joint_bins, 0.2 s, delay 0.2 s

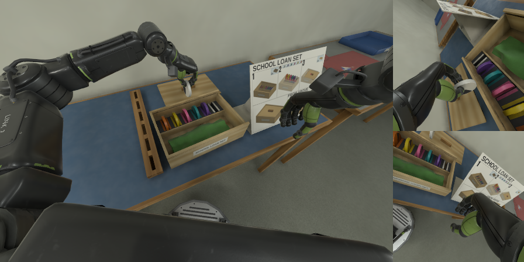R joints 98 68 -69 133 92 -94 53, 344 -231 226, -21 -6 -98, 95 20 -22, 34, tips 15 23 124, 21 71 125, 4 71 125, -13 72 122, -28 74 109. L joints 93 37 -84 89 83 -59 -9, 585 103 181, 22 13 -97, -53 85 -1, 7, tips 15 -38 123, 24 -60 125, 6 -60 124, -10 -43 56, -22 -42 51. Torso joints 358. Base. Camera 95 8 518, 59 6 -81, 11 -99 0

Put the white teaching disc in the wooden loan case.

128 128 128 128 128 128 128 89 128 128 128 128 128 128 128 128 128 128 128 128 128 128 128 126 102 127 115 117 128 143 0 128 128 128 128 128 128 128 128 128 128 128 128 128 128 128 128 128 128 128
